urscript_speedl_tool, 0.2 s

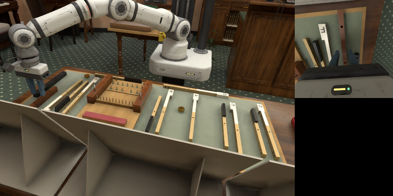R -415 461 712, 0 100 0, -97 0 25, 30. Base. Camera 529, 2 55 83, 100 -4 0

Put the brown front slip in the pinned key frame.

speedl(in_tool([0.000, 0.000, 0.064, 0.00, 0.00, 0.00]), a=5)
rq_move(162)
set_base([0.000, 0.000, 0.00])
